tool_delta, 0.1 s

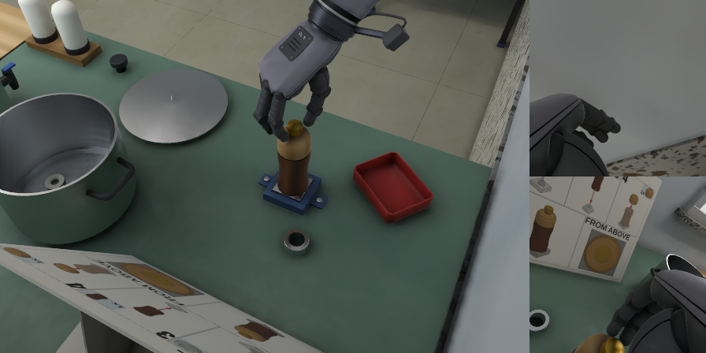R 32 489 491, 1 100 0, -88 1 -48, 29, tips 15 24 124, 22 69 126, 5 68 125, -11 40 66, -27 37 60. L 339 440 750, 0 100 0, -99 0 15, 96, tips 15 12 123, 26 -105 124, 5 -106 125, -16 -106 122, -40 -102 103. Base. Camera 644, -2 78 63, 100 2 0

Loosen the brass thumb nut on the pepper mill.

R499500500500499504501t500500501i500501500m500500500r500500500l500500500 L500500500500500500500 B500500500
